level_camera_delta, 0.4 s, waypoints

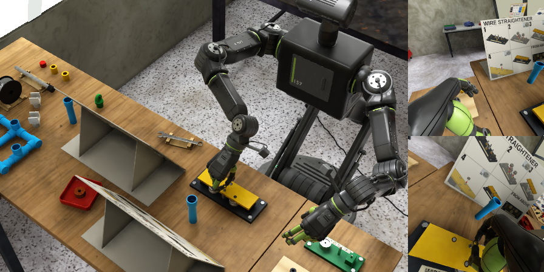R 38 1434 1112, 1 100 -1, -74 0 -67, 2, tips 17 34 106, 18 58 108, 7 45 63, -10 43 56, -22 42 51. L 239 1364 912, -42 84 34, 62 -1 78, 75, tips 15 -2 125, 24 -92 126, 6 -92 126, -10 -40 66, -21 -39 59. Base. Camera 1497, -1 73 68, 100 2 0

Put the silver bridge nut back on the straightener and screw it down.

R499508501498500496498t500506497i500494497m500499500r500500500l501499500 L500500500500500500499t500500500i500500500m500500500l500500500 B500500500
